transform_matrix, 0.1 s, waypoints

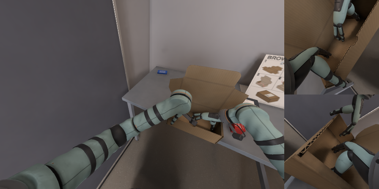R 528 -213 12, 13 -2 -99, 39 92 3, 81, tips 14 -8 102, 18 89 104, 4 88 105. L 515 -67 50, -7 17 -98, -90 42 14, 81, tips 13 10 103, 18 -89 104, 3 -90 105. Base. Head 14 31. Camera 180 20 496, 72 21 -66, 24 -97 -5
right matrix: -0.911 0.391 0.130 0.528 0.391 0.920 -0.020 -0.213 -0.128 0.033 -0.991 0.012; gripper: 0.081; thumb: 0.014 -0.008 0.102; index: 0.018 0.089 0.104; middle: 0.004 0.088 0.105
left matrix: -0.440 -0.896 -0.068 0.515 -0.889 0.423 0.172 -0.067 -0.125 0.137 -0.983 0.050; gripper: 0.081; thumb: 0.013 0.010 0.103; index: 0.018 -0.089 0.104; middle: 0.003 -0.090 0.105
base: 0.000 0.000 0.000
head: 0.243 0.539

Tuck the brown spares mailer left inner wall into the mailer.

right matrix: -0.914 0.387 0.117 0.529 0.386 0.922 -0.031 -0.214 -0.120 0.017 -0.993 0.006; thumb: 0.013 -0.006 0.102; index: 0.018 0.089 0.105; middle: 0.004 0.084 0.107
left matrix: -0.437 -0.897 -0.070 0.516 -0.891 0.420 0.173 -0.068 -0.126 0.138 -0.982 0.050; thumb: 0.013 0.011 0.103; index: 0.017 -0.089 0.105; middle: 0.002 -0.091 0.105
base: 0.000 0.000 -0.001
head: 0.246 0.548
